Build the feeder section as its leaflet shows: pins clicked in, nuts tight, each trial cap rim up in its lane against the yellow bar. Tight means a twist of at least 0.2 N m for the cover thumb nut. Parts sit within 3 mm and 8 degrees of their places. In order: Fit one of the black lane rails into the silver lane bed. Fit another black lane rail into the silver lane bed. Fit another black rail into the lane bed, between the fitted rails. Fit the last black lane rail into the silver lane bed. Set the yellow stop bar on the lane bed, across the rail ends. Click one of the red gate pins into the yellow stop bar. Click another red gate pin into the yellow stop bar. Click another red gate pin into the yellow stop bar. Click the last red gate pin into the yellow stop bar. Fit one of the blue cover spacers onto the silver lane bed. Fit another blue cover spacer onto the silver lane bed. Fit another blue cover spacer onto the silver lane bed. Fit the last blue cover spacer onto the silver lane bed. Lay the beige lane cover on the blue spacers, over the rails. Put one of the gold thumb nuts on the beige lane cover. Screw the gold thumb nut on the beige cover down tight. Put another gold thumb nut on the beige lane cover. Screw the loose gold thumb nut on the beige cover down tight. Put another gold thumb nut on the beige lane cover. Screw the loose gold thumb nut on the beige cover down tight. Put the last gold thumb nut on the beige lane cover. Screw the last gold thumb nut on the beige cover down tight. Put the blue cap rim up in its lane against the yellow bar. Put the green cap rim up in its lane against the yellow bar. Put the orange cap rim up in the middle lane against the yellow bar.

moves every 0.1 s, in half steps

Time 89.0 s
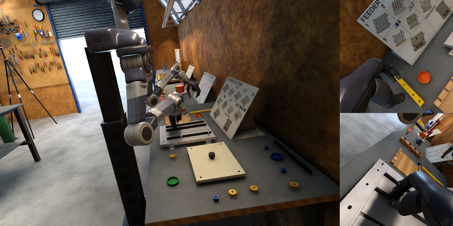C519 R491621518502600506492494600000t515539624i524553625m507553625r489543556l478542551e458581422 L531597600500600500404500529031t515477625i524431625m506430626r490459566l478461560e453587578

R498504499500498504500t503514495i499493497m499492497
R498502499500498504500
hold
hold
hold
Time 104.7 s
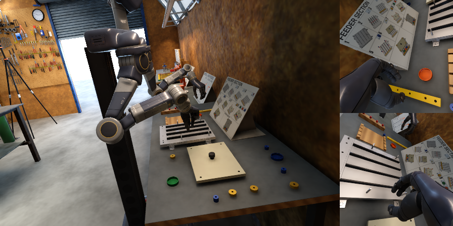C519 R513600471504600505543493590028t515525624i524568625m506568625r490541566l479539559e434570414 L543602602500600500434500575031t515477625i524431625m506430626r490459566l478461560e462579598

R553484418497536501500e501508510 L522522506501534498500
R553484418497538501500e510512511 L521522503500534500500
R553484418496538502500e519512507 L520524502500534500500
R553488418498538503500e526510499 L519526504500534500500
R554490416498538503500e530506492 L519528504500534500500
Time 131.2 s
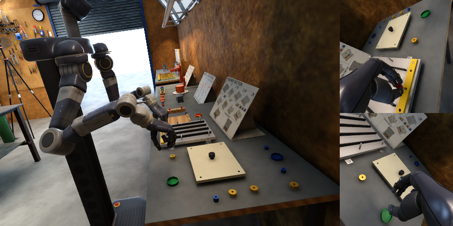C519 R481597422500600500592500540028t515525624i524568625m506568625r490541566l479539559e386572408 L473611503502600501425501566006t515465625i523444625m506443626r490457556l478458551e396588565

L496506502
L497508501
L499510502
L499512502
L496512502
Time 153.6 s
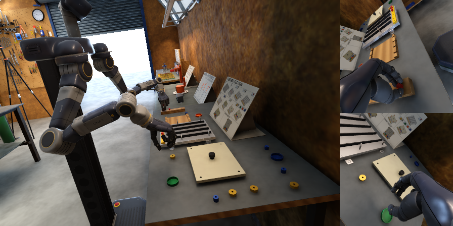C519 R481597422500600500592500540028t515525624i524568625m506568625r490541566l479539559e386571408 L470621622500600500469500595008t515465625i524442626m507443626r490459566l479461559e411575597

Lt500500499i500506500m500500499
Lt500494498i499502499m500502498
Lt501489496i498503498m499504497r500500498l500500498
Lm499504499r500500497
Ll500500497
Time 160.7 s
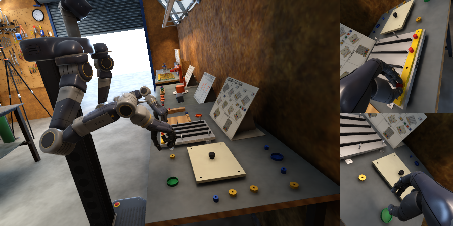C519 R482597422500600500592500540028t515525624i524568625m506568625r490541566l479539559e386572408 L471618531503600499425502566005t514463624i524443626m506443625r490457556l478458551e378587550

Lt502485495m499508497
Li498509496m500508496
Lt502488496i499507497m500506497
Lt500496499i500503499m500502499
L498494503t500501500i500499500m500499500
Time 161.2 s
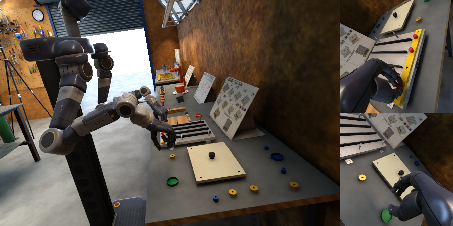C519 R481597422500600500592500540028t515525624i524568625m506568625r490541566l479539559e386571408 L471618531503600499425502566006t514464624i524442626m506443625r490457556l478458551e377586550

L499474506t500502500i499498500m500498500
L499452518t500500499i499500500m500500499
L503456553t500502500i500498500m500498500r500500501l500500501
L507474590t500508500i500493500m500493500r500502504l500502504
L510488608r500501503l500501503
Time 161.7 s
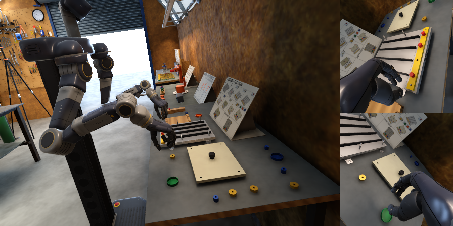C519 R481597422500600500592500540028t515525624i524568625m506568625r490541566l479539559e386571408 L472609545503600499425503566017t514469624i523437626m506437625r490458559l478459553e383588553

L510494613499500502500m500495500r500502506l501502505
L510496613501500503500t501502500l500500503
L508496612r500500504l500500503
L509498610r500500502l500500502
L509500610r500500502
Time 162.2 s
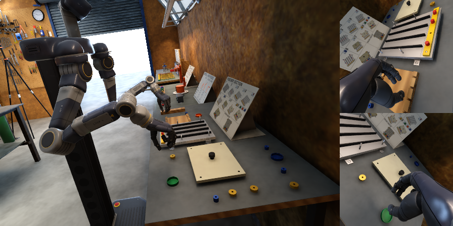C519 R481597422500600500592500540028t515525624i524568625m506568625r490541566l479539559e386571408 L476608575502600499425502566023t515472624i523434626m506434625r490460564l478460558e395588563

L509502610501500503500r500500502e539492565
L509502610l501500501
L508502612r500500501
L509504610l501501501
L509506603
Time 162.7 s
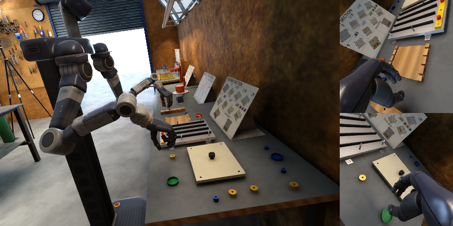C519 R481597422500600500592500540028t515525624i524568625m506568625r490541566l479539559e386572408 L480609605500600499425501566023t515472624i523434626m506434625r490460566l479461559e405584580

L507508590502500501500
L506508576
L504508560
L502510543
L500510528
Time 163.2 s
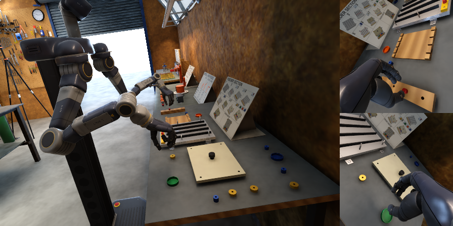C519 R481597422500600500592500540028t515525624i524568625m506568625r490541566l479539559e386572408 L482612622500600500425500566023t515472624i523434626m506434625r490460566l479461560e411578592

L499504513
hold
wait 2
L498500499
hold
hold
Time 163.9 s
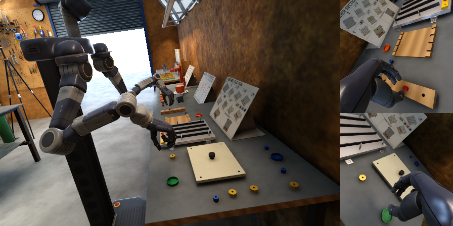C519 R481597422500600500592500540028t515525624i524568625m506568625r490541566l479539559e386572408 L482613623500600500425500566023t515472624i523434626m506434625r490460566l479461560e411578593

L498500496
hold
hold
hold
L500512500
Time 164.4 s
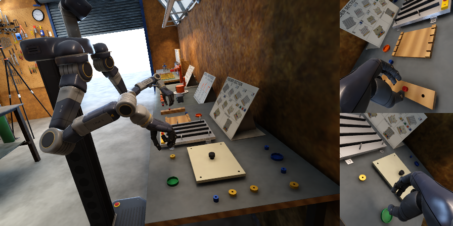C519 R481597422500600500592500540028t515525624i524568625m506568625r490541566l479539559e386572408 L482613623500600500425500566023t515472624i523434626m506434625r490460566l479461560e411578592

L500526500
L500532500
L498528499
L498522499
L498516499
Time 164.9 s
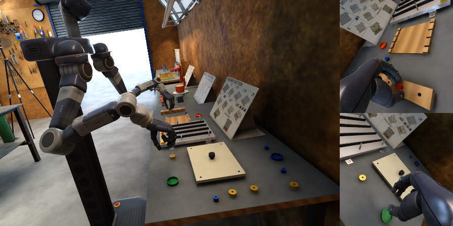C519 R481597422500600500592500540028t515525624i524568625m506568625r490541566l479539559e386572408 L482621623500600500425500566023t515472624i523434626m506434625r490460566l479461560e411579591

hold
hold
Lt500497500i500505500m500504500
Lt500496500i500506500m500505500
Lt500496500i500506500m500505500
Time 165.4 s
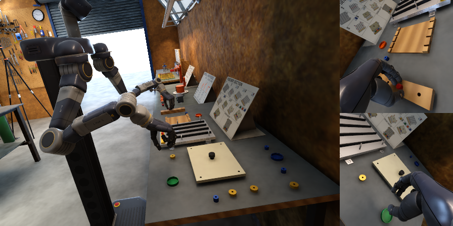C519 R481597422500600500592500540028t515525624i524568625m506568625r490541566l479539559e386572408 L482621623500600500425500566016t515469624i523439626m506438625r490460566l479461560e411579591

Lt500496500i500506500m500505500
Lt500497500i500506500m500505500
Lt500497500i500506500m500505500
Lt500501500i500505499m500505500
Lt500499500i500503499m500501500
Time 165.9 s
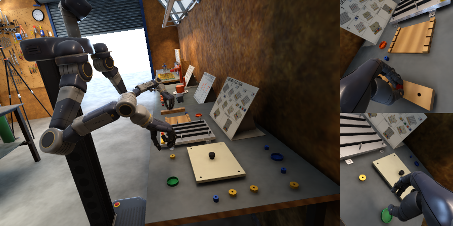C519 R481597422500600500592500540028t515525624i524568625m506568625r490541566l479539559e386572408 L482621623500600500425500566008t515468625i524446626m506445626r490460566l479461560e411579591

Lt500493498i499503498m500501498r500500499l500500499
Lt501488497i499504499m500503498r500500497l500500497
Lt501487496i499505498m500504498
L498500499i499506498m500505498r500500497l501500497
Li498507498m499506498r500500497
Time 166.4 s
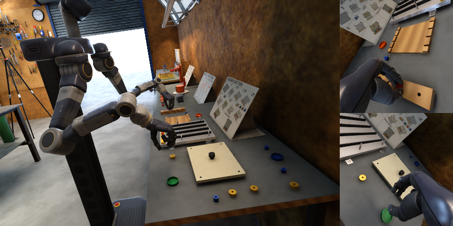C519 R481597422500600500592500540028t515525624i524568625m506568625r490541566l479539559e386572408 L482621623500600500425500566006t515465624i524446626m507444625r490460563l479461556e411579591

Li498507498m499507497r500500497l501499498
Lr500500497l500500498
L497496501
L497476501m500505498r500499497l500500498
L498454496
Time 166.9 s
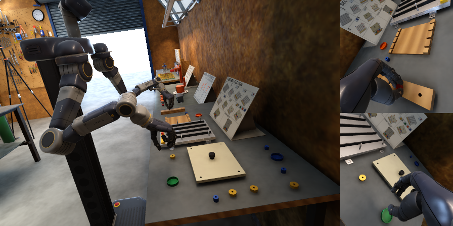C519 R481597422500600500592500540028t515525624i524568625m506568625r490541566l479539559e386572408 L482618623500600500425500566005t515466624i524446626m506444625r490459558l479461553e411579591

L497440473
L495436446r500499498l500499499
L492448419
L492464400499500502500
L491476393t502489497r499499499l500499499
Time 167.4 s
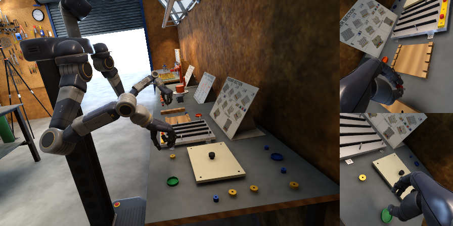C519 R481597422500600500592500540028t515525624i524568625m506568625r490541566l479539559e386572408 L480605603500600500425500566005t515466624i524446626m506444625r490458556l478459552e408583584

L490482392
L490486394
L490490394
L490492392
L490494392
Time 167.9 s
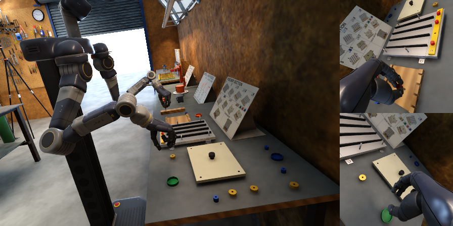C519 R481597422500600500592500540028t515525624i524568625m506568625r490541566l479539559e386572408 L477602574499600500425499566005t515466624i524446626m506444625r490458556l478459551e401588569

L491498393
L490500394
L489500393
L489502393
L490506394
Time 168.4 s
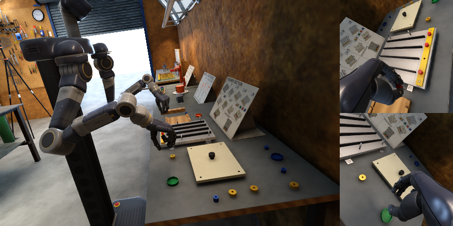C519 R481597422500600500592500540028t515525624i524568625m506568625r490541566l479539559e386572408 L475602544499600500425499566005t515466624i524446626m506444625r490458556l478459551e392589561

L492510395
L490514403
L491518413
L493520429
L493520445
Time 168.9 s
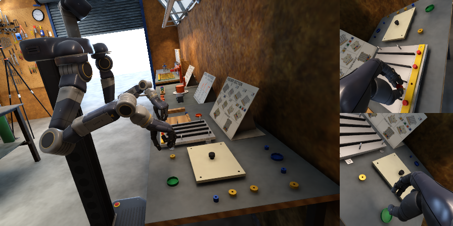C519 R481597422500600500592500540028t515525624i524568625m506568625r490541566l479539559e386572408 L473607520499600500425499566005t516466624i524446626m506444625r490458556l478459551e389589560

L494522466
L496520484
L497512494
hold
hold
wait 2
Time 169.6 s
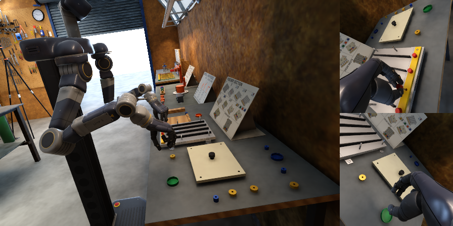C519 R481597422500600500592500540028t515525624i524568625m506568625r490541566l479539559e386572408 L472610516499600500425500566005t516466624i524446626m506444625r490458556l478459551e388588560

hold
L498498503
L500496504
hold
hold
L496500502
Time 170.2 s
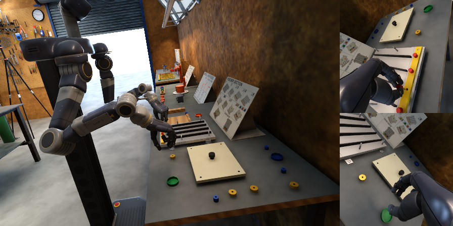C519 R481597422500600500592500540028t515525624i524568625m506568625r490541566l479539559e386572408 L472610517499600500425500566005t516466624i524446626m506444625r490458556l478459551e388589560

hold
L496504500497500498500
L496508500495500497500
L495510501495500497500
L496508502
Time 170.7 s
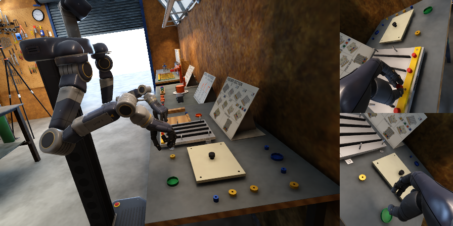C519 R481597422500600500592500540028t515525624i524568625m506568625r490541566l479539559e386572408 L472612517501600497425503566005t516466624i524446626m506444625r490458556l478459551e385588558

L497508501
L497510501
L499512502
L499512502
L497510501
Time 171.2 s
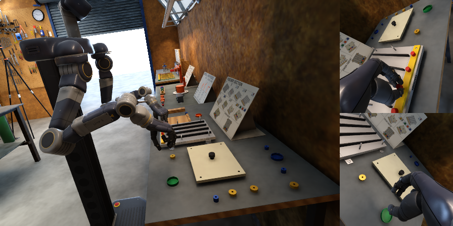C519 R481597422500600500592500540028t515525624i524568625m506568625r490541566l479539559e386572408 L472614516501600497425503566005t516466624i524446626m506445625r490458556l478459551e383588557

L496512502t500489496r500499500
L498514503
L499512502
hold
hold
L496508502
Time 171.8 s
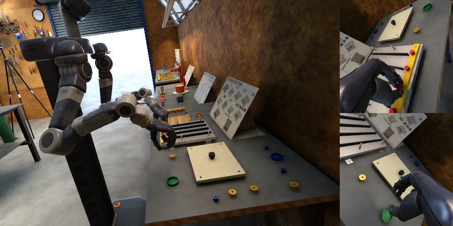C519 R481597422500600500592500540028t515525624i524568625m506568625r490541566l479539559e386572408 L472616516501600497425503566005t515466624i524446626m506445625r490457556l478459551e382588557

L496510502t501485495i498508496m500507496
L496512502t501484495i498509496e496498491
L496516502
L496520502t502484495
L497520501
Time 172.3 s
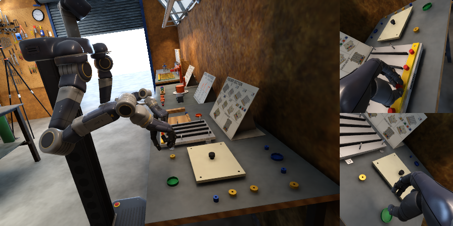C519 R481597422500600500592500540028t515525624i524568625m506568625r490541566l479539559e386572408 L472618517502600497425504566005t515465624i524447625m507444625r490457556l478459551e381588556

L497516501
hold
hold
L496502502
L496494502
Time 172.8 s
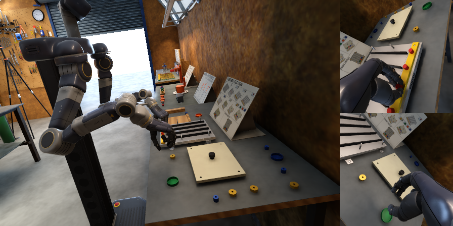C519 R481597422500600500592500540028t515525624i524568625m506568625r490541566l479539559e386572408 L472618517502600497425503566005t515465624i524447625m507444625r490457556l478459551e381588556

hold
L497496501
hold
hold
L497498501t502488496i498507497m499507497
L497496501t501496499i499502499m500502499
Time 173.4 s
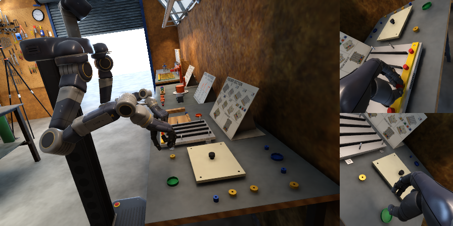C519 R481597422500600500592500540028t515525624i524568625m506568625r490541566l479539559e386572408 L472618517501600497425503566005t515465624i524447625m507444625r490457556l478459551e381588556

L500476504t500501500i500499500m500499500
L504454514500498500500
L517458545500492500500t500502500i500497500m500497500
L534478576502486501500t500510500i500486500m500489500r500500503l501502503
L541490592501484503500t500508500r500501504l501502505
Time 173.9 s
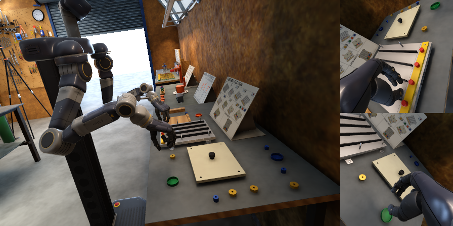C519 R481597422500600500592500540028t515525624i524568625m506568625r490541566l479539559e386572408 L476610525501600497421503562014t515469624i524441625m507439625r490457557l478459552e387588558

L543496597500484500500r500502507l500501504
L541498596500484500500r500501504l500500502
L540500593502484501500r500500503l500500502
L542502594503484499500r500500502
L544504595503484499500r500500502l500500502
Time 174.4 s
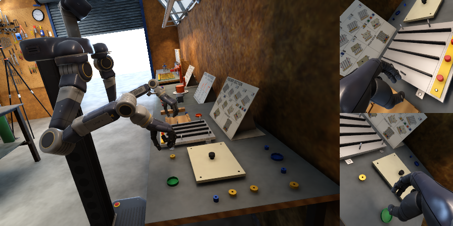C519 R481597422500600500592500540028t515525624i524568625m506568625r490541566l479539559e386572408 L489610551501600498413502549027t515474624i524432625m507432625r490459564l478461557e396588564

L544504595500484500500
L542506594500484500500r500501501l501500502
L542508594502484501500r500501501e535488544
L542508594503484499500
L540510593503484499500
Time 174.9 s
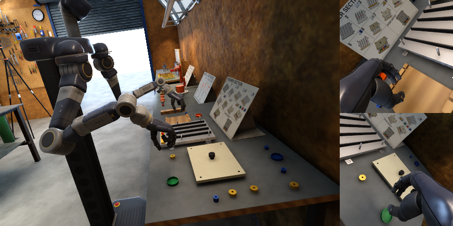C519 R481597422500600500592500540028t515525624i524568625m506568625r490541566l479539559e386571408 L502612577500600499407500536027t515474624i524432625m507432625r490460566l479461559e407586574

L539512591500484500500
L538512585501486498500
L532512575503486499500
L527514560502488501500
L521514547501492498500
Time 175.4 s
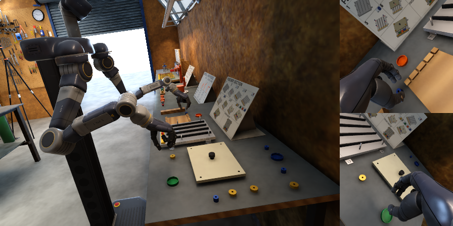C519 R481597422500600500592500540028t515525624i524568625m506568625r490541566l479539559e386572408 L512616598499600500403499523027t515474624i524432625m507432625r490460566l479461559e416581583

L513514533501494498500
L505514519
L502508508
hold
hold
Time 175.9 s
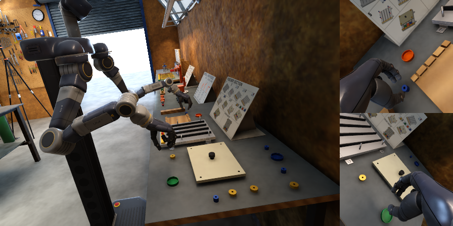C519 R481597422500600500592500540028t515525624i524568625m506568625r490541566l479539559e386572408 L514619603500600500402500520027t515474624i524432625m507432625r490460566l479461559e418579585

L498498499500498500500
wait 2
L497500501
hold
L497506501
L498520499
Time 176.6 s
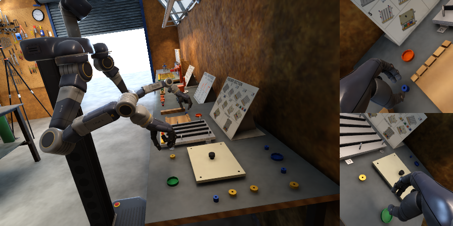C519 R481597422500600500592500540028t515525624i524568625m506568625r490541566l479539559e386571408 L514620603500600500402500520027t515474624i524432625m507432625r490460566l479461559e418579584

L498530499501502498500
L498532499
L500526500
L497520501
L497512501
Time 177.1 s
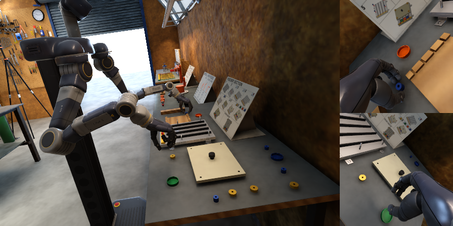C519 R481597422500600500592500540028t515525624i524568625m506568625r490541566l479539559e386571408 L515627603500600500402500521027t515474624i524432625m507432625r490460566l479461559e417580583

hold
hold
Lt500498500i500504500m500504500
Lt500497500i500505500
Li499505500m500504500
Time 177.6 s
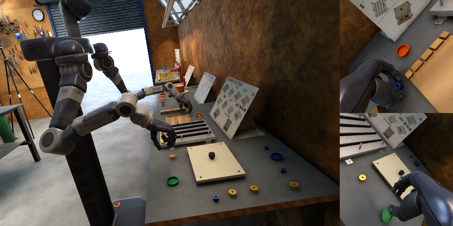C519 R481597422500600500592500540028t515525624i524568625m506568625r490541566l479539559e386572408 L514628603500600500402500520021t515472624i524436625m507436625r490460566l479461559e417580583

Lt500497501i499505500m500504500
Li500505500m500504501
Lt500497500i500505500m500505500
Lt500495500i500505500m500505500
Lt500494500i500506500m500506500
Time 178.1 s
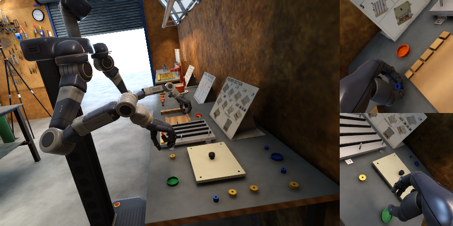C519 R481597422500600500592500540028t515525624i524568625m506568625r490541566l479539559e386572408 L514628603500600500402500520012t515469625i524443626m507442626r490460566l479461559e417580583

Lt500498499i500502499m500501499
Lt500494498i499502499m499502498r500500499l500500499
Lt501490496i499503498m499503497r500500497l500500497
Lt501491497
Lt500491498i499505499m500505499r500500497l501499497
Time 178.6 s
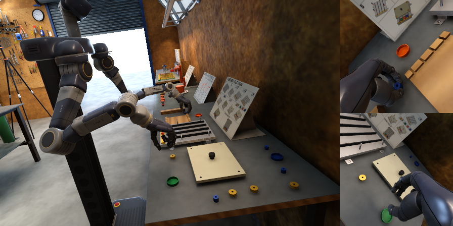C519 R481597422500600500592500540028t515525624i524568625m506568625r490541566l479539559e386572408 L514628603500600500402500520009t516467624i524444625m506442625r490460563l479461556e417580583

Li499505499r500500497
Lt500493498m500505498l501499498
Lt500492498r500500497l500500498
hold
Lr500499497l500500498
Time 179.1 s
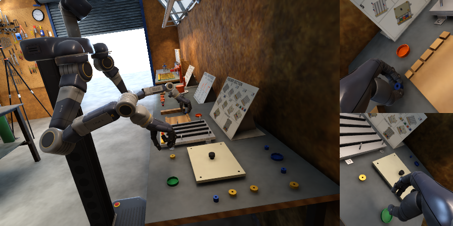C519 R481597422500600500592500540028t515525624i524568625m506568625r490541566l479539559e386572408 L514628603500600500402500520009t516468624i524444626m506443625r490460559l479460553e417580583

L497498498
hold
L498500499r500499499l500499499
hold
hold
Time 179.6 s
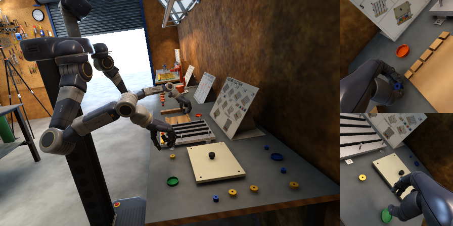C519 R481597422500600500592500540028t515525624i524568625m506568625r490541566l479539559e386571408 L514628603500600500402500520009t516468624i524444626m506443625r490458557l478459551e417580583

L497478494500498500500r499499499
L493456484500496500500
L484446456500494500500
L478448427500492500500
L473456408499490502500
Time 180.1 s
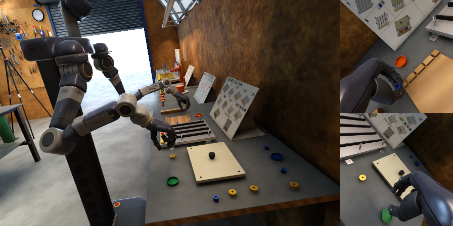C519 R481597422500600500592500540028t515525624i524568625m506568625r490541566l479539559e386572408 L511617591501600501401501515009t516468624i524444626m506443625r490457556l478459551e414583579

L471464399499488502500
L470470397500488500500
L470476397500488500500
L469480396499488502500
L470482397500490500500
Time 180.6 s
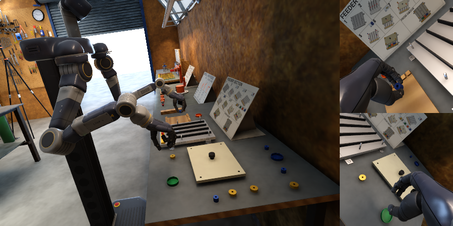C519 R481597422500600500592500540028t515525624i524568625m506568625r490541566l479539559e386571408 L502609562500600501400500503009t516468624i524444626m506443625r490457556l478459551e405587568

L472486402500490500500
L474492410499490502500
L476496426497492501500
L482500440498494499500
L485506459500496500500
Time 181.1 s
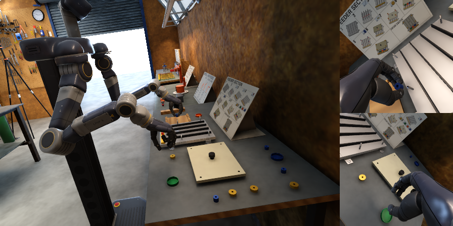C519 R481597422500600500592500540028t515525624i524568625m506568625r490541566l479539559e386571408 L496608541501600500400501496009t516468624i524444626m506443625r490457556l478459551e402588564

L490508473500496500500
L495506488
hold
hold
Lt499491497m500503499
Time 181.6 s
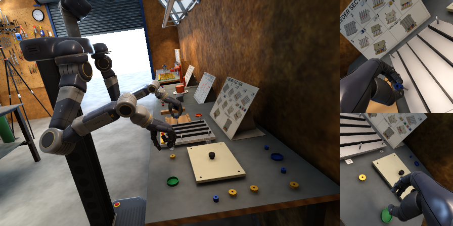C519 R481597422500600500592500540028t515525624i524568625m506568625r490541566l479539559e386571408 L496609539500600500400500494009t516468624i524444626m506443625r490457556l478459551e401588564

hold
hold
hold
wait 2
L496500502
L496500502499500495500
